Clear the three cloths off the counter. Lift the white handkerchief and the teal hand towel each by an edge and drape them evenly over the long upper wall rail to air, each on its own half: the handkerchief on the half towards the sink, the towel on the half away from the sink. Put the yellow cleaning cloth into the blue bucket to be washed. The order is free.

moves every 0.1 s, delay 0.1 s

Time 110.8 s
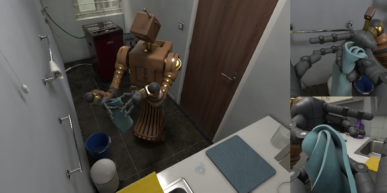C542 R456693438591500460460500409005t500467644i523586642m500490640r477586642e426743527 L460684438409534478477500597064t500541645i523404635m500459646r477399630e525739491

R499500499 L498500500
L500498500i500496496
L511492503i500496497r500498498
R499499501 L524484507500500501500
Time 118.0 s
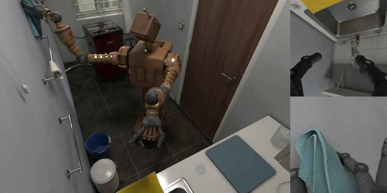C542 R289574583411466530520530593005t500472643i523586642m500494644r477586642e366676567 L505685364495567426600500493063t500541645i523397629m500461646r477399631e532695473

hold
hold
hold
R501503501e500503500 L501503501e500504500
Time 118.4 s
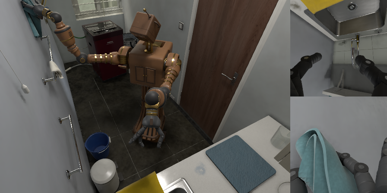C542 R289574583411466530520530593005t500472643i523586642m500494644r477586642e366676567 L505685364495567426600500493063t500541645i523397629m500461647r477399631e532695473

R501508501e500508500 L501507501e500509500
R500512501e500512500 L500512501e500513500
R500516501e500516500 L500515500e500516500
R500520498e500521500 L501521499e500521500
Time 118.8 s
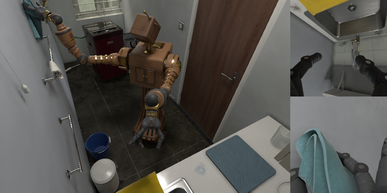C542 R289578584411466530520530593005t500472643i523586642m500494644r477586642e366679567 L505689364495567426600500493063t500541645i523397629m500461647r477399631e531699473

R500523497e499524502 L502524499e501525500
R501522499e498524503 L501523500e501524500
R501518501e500519501 L500518501e500519500
R500517502e500517500 L500516501e500517500
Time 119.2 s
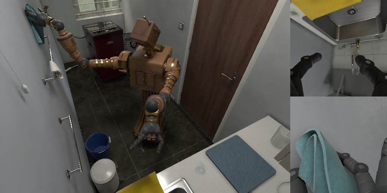C542 R289589583411466529519530594005t500472643i523586642m500494644r477586642e365690568 L505699364495567426600500493063t500541645i523397629m500461646r477399631e532709473

R500517502e500517500 L500516501e500517500
R501517502e500517500 L499517500e499517500
R501516502e501517499 L499517500e499517500
R500518501e500519500 L500519501e500520500
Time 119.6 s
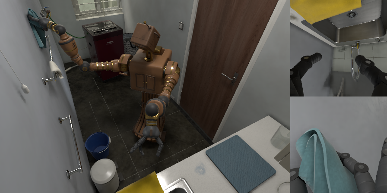C542 R289597583411466529520530593005t500472643i523586642m500494644r477586642e365698568 L505707364495567426600500493063t500541645i523397629m500461647r477399631e532716473

R500519501e500519500 L500518501e500520500
R501518501e501518499 L500517500e500518500
R501519501e500519500 L500519500e500519500
R500519500e500519500 L501519500e500520500
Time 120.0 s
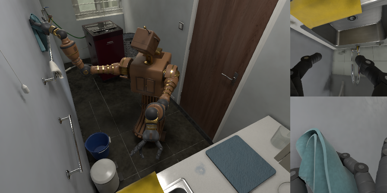C542 R289605583411466530520530593005t500472643i523586642m500494644r477586642e365706568 L505715364495567426600500493063t500541645i523397629m500461646r477399631e532725473

R500518500e501518499 L501518500e500519500
R500518500e500519500 L501518500e500520500
R501516501e500517500 L500517501e500518500
R501516501e500516499 L500516501e500517500
